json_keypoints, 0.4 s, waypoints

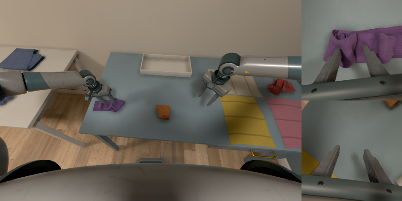R 503 -312 988, 1 0 -100, 84 55 1, 60. L 554 279 854, 0 -20 -98, 2 98 -20, 55. Base. Head 0 58. Camera 125 0 1582, 53 0 -85, 0 -100 0
{"right": {"points": [501.9, -312.3, 1108.0, 469.1, -334.1, 987.8, 536.1, -290.5, 988.3]}, "left": {"points": [554.4, 302.6, 972.0, 554.5, 315.4, 847.0, 553.4, 242.0, 861.9]}, "base": [0.0, 0.0, 0.000], "head": [0.000, 1.011]}

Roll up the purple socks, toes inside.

{"right": {"points": [501.8, -312.2, 1108.3, 469.1, -333.8, 988.0, 536.1, -290.2, 988.5]}, "left": {"points": [555.2, 286.1, 988.6, 555.5, 323.9, 868.2, 554.2, 245.9, 869.0]}, "base": [0.2, 0.3, 0.000], "head": [0.002, 1.011]}
